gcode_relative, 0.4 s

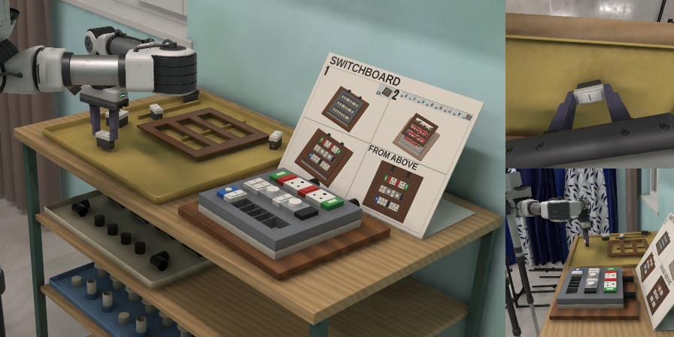R 572 82 50, 0 0 -100, -22 97 0, 43. Base. Camera -545 -1455 818, 66 62 -41, 70 -71 5

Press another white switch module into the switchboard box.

G91 G1 X-1.0 Y-11.3 Z57.4 A0.0 B-0.2 C2.9 S33.7
